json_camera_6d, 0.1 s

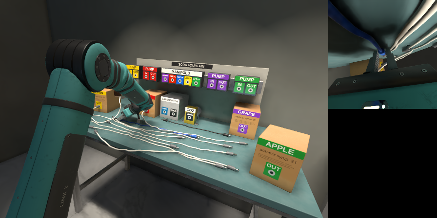R -275 60 1054, -74 45 49, -42 26 -87, 20. Base. Camera 1198, 6 -95 -31
{"arm": {"position": [-0.275, 0.060, 1.054], "rotation": [0.525, 0.851, 0.003, -0.419, 0.262, -0.869], "gripper": 0.020}, "base": [0.000, 0.000, 0.000]}

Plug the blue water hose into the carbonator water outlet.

{"arm": {"position": [-0.275, 0.060, 1.054], "rotation": [0.525, 0.851, 0.002, -0.419, 0.261, -0.870], "gripper": 0.020}, "base": [0.000, 0.000, 0.000]}
